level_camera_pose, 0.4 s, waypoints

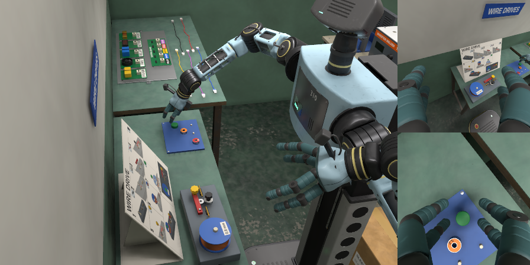R -107 987 1361, -38 90 19, 44 0 90, 46, tips 18 -31 131, 19 31 132, -19 31 131, -19 -31 131. L 174 545 546, -81 51 30, 29 -10 95, 112, tips 19 66 131, 19 -66 131, -19 -66 131, -19 66 131. Base. Camera 1056, 1 62 78, 100 -1 0
R473747590462590519544500590046t500500500i500500500m500500500r500500500 L544636387419551530529490595112t500500500i500500500m500500500r500500500 B500500500

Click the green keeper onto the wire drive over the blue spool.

R473756590462591518543500590046 L543636387
